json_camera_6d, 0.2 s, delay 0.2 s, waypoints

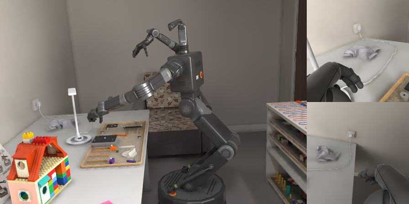R -107 -384 2457, -6 99 -16, -95 0 30, 96, tips 15 -12 123, 21 106 124, 4 106 125, -13 107 122, -28 104 102. L -371 124 1990, 8 67 74, 88 30 -36, 31, tips 15 -24 124, 23 -70 125, 6 -71 125, -10 -40 66, -21 -39 59. Base. Camera 696, -7 -97 -24
{"right": {"position": [-0.107, -0.384, 2.457], "rotation": [-0.292, -0.171, -0.941, -0.955, -0.005, 0.297], "gripper": 0.096, "thumb": [0.015, -0.012, 0.123], "index": [0.021, 0.106, 0.124], "middle": [0.004, 0.106, 0.125], "ring": [-0.013, 0.107, 0.122], "little": [-0.028, 0.104, 0.102]}, "left": {"position": [-0.371, 0.124, 1.990], "rotation": [0.463, -0.684, 0.564, 0.883, 0.300, -0.361], "gripper": 0.031, "thumb": [0.015, -0.024, 0.124], "index": [0.023, -0.070, 0.125], "middle": [0.006, -0.071, 0.125], "ring": [-0.010, -0.040, 0.066], "little": [-0.021, -0.039, 0.059]}, "base": [0.000, 0.000, 0.000]}

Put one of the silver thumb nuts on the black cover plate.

{"right": {"position": [-0.107, -0.384, 2.457], "rotation": [-0.292, -0.169, -0.942, -0.955, -0.006, 0.297], "gripper": 0.096, "thumb": [0.015, -0.012, 0.123], "index": [0.021, 0.106, 0.124], "middle": [0.004, 0.106, 0.125], "ring": [-0.013, 0.107, 0.122], "little": [-0.028, 0.104, 0.102]}, "left": {"position": [-0.377, 0.109, 2.005], "rotation": [0.228, -0.852, 0.472, 0.956, 0.104, -0.273], "gripper": 0.031, "thumb": [0.015, -0.024, 0.124], "index": [0.023, -0.070, 0.125], "middle": [0.007, -0.070, 0.125], "ring": [-0.010, -0.040, 0.066], "little": [-0.021, -0.039, 0.059]}, "base": [0.000, 0.000, 0.001]}
